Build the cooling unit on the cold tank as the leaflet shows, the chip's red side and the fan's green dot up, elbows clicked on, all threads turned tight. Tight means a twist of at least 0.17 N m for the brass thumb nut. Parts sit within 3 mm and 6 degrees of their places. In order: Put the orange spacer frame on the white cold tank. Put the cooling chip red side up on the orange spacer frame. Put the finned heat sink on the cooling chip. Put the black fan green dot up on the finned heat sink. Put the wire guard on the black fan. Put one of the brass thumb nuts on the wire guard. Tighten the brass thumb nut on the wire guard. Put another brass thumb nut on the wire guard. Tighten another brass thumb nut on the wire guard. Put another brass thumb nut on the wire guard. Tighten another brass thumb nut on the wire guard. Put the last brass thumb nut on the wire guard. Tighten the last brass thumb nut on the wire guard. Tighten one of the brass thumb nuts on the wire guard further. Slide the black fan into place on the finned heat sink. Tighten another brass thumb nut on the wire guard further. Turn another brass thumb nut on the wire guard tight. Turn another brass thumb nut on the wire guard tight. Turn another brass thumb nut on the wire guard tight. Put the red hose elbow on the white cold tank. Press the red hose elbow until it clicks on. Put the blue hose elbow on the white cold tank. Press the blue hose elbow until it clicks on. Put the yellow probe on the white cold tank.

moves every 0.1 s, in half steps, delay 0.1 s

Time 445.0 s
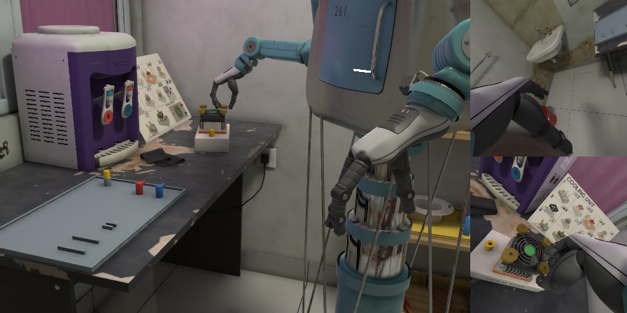C518 R492580647500600500406500534031t515524624i523570625m506569624e570526596 L546560385500600500590500544096t515512623i521394624m504394625e641511390

R498498497
R497494495
R498490497500496500500
R500486500500486500500
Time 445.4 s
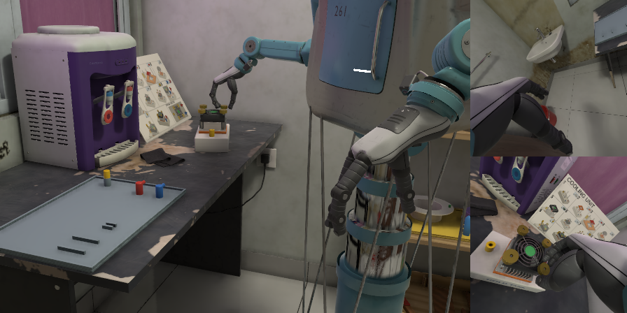C518 R492579646500600500406500534030t515524625i524570625m507570625e570526596 L546560385500600500590500544096t515512623i521394624m504394625e640511390

R501482502500476500500
R500482500500470500500
R500484500500466500500
R500490500498474501500
